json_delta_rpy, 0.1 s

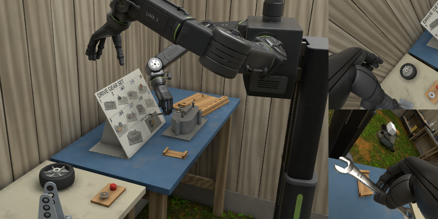R 430 -161 161, -1 4 -100, -66 75 3, 8, tips 12 28 104, 19 49 105, 5 49 106, -9 36 47, -18 35 42. L 512 319 503, 0 0 -100, -90 43 0, 81, tips 13 10 103, 18 -89 104, 3 -90 105, -11 -90 102, -24 -88 86. Base. Camera 148 1357 782, 18 -91 -37, -98 -20 2

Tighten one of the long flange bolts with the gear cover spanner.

{"right": {"position": {"x": -3.1, "y": -0.3, "z": -4.7}, "rotation": {"roll": 0.1, "pitch": 0.0, "yaw": 4.1}, "grip": 0.00}}
